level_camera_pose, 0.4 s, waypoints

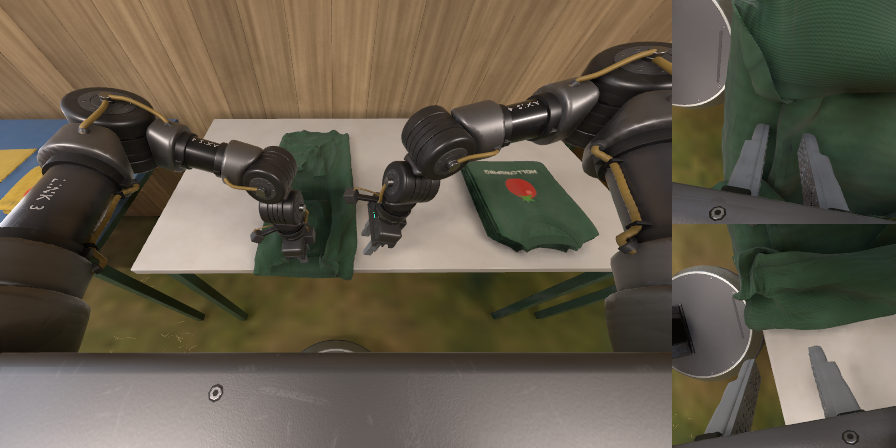R 77 479 281, -24 97 0, 0 0 100, 43. L -88 564 292, 10 99 0, 0 0 100, 27. Base. Head 0 55. Camera 581, 0 82 57, 100 0 0
R519620320476597500500500600043 L478641323510599500500500600027 B500500500 E500500

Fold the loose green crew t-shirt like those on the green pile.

L478641323510599500500500600017
